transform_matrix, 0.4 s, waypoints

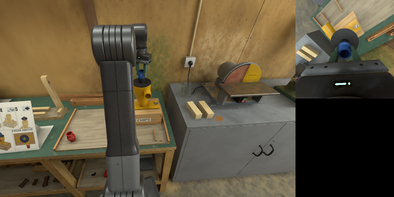R 604 -194 378, 1 -1 -100, 67 74 0, 36. Base. Camera -85 -26 729, 76 -23 -61, -29 -96 0
matrix: -0.744 0.668 0.006 0.604 0.668 0.744 -0.006 -0.194 -0.008 0.000 -1.000 0.378; gripper: 0.036
base: 0.000 0.000 0.000

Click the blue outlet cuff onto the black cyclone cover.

matrix: -0.745 0.667 0.004 0.604 0.667 0.745 -0.004 -0.193 -0.006 -0.001 -1.000 0.378; gripper: 0.062
